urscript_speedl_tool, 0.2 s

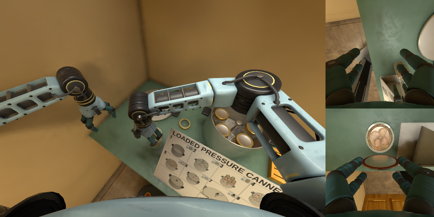R -67 499 217, 0 100 0, 85 0 -53, 65, tips 18 -39 131, 19 42 131, -19 35 131, -19 -36 131. L -267 454 276, 0 100 0, 65 0 76, 76, tips 18 47 131, 19 -46 131, -19 -46 131, -19 46 131. Base. Head 0 53. Camera 683, 0 80 60, 100 0 0

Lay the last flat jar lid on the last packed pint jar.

speedl(in_tool([0.019, 0.002, -0.003, 0.00, -0.57, 0.00]), a=5) # right
rq_move(141) # right
set_thumb([0.000, 0.000, 0.000]) # right
set_index([0.000, 0.000, 0.000]) # right
set_middle([0.000, 0.000, 0.000]) # right
set_ring([0.000, 0.000, 0.000]) # right
speedl(in_tool([0.000, 0.000, 0.000, 0.00, 0.00, 0.00]), a=5) # left
rq_move(80) # left
set_thumb([0.000, 0.000, 0.000]) # left
set_index([0.000, 0.000, 0.000]) # left
set_middle([0.000, 0.000, 0.000]) # left
set_ring([0.000, 0.000, 0.000]) # left
set_base([0.000, 0.000, 0.00])
set_head([0.00, 0.00])
